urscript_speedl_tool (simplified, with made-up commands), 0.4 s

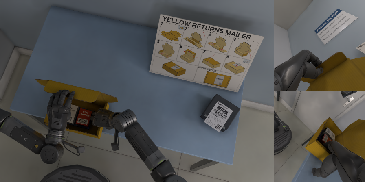R -131 1282 281, 6 99 11, -97 4 22, 61, tips 15 8 124, 21 85 126, 4 85 125, -12 87 122, -27 88 109. L -245 1061 345, 18 31 93, -7 95 -30, 0, tips 15 -40 124, 24 -52 126, 4 -53 125, -12 -53 122, -27 -56 109. Base. Camera 2082, 1 95 32, 100 -1 0

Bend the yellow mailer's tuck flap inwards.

right: speedl(in_tool([0.000, 0.000, 0.000, 0.00, -0.01, 0.00]), a=5)
right: rq_move(78)
right: set_thumb([0.000, 0.000, 0.000])
right: set_index([0.000, 0.000, 0.000])
right: set_middle([0.000, 0.000, 0.000])
right: set_ring([0.000, 0.000, 0.000])
right: set_little([0.000, 0.000, 0.000])
left: speedl(in_tool([0.001, 0.073, 0.000, 0.51, 0.00, 0.00]), a=5)
left: rq_move(255)
left: set_thumb([-0.001, 0.019, 0.012])
left: set_index([0.001, -0.007, 0.003])
left: set_middle([0.000, -0.003, 0.001])
left: set_ring([0.000, -0.003, 0.001])
left: set_little([-0.001, -0.005, 0.001])
set_base([0.000, 0.000, 0.000])
